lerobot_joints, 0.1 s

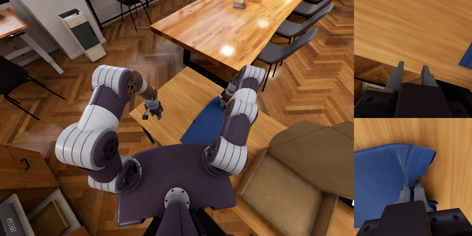R joints 31 78 -8 74 4 44 -75, 471 -426 43, -10 12 -99, 65 -75 -15, 11. L joints -20 17 52 84 1 27 -22, 398 67 131, -1 0 -100, -65 -76 1, 41. Torso joints 785. Base. Camera 6 -11 841, 45 -6 -89, -14 -99 0
{"right_j1.pos": 31.4, "right_j2.pos": 77.8, "right_j3.pos": -7.9, "right_j4.pos": 73.9, "right_j5.pos": 4.1, "right_j6.pos": 44.5, "right_j7.pos": -75.4, "right_grip.pos": 11, "left_j1.pos": -19.6, "left_j2.pos": 17.3, "left_j3.pos": 52.3, "left_j4.pos": 84.2, "left_j5.pos": 0.7, "left_j6.pos": 26.6, "left_j7.pos": -21.7, "left_grip.pos": 43, "t1.pos": 785.1, "forward.pos": 0.0, "left.pos": 0.0, "turn_left.pos": 0.0}

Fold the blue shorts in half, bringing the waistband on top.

{"right_j1.pos": 30.8, "right_j2.pos": 73.4, "right_j3.pos": -6.9, "right_j4.pos": 79.1, "right_j5.pos": 3.4, "right_j6.pos": 41.9, "right_j7.pos": -74.3, "right_grip.pos": 6, "left_j1.pos": -19.6, "left_j2.pos": 17.3, "left_j3.pos": 52.4, "left_j4.pos": 84.2, "left_j5.pos": 0.7, "left_j6.pos": 26.6, "left_j7.pos": -21.7, "left_grip.pos": 43, "t1.pos": 785.1, "forward.pos": 0.0, "left.pos": 0.0, "turn_left.pos": 0.0}
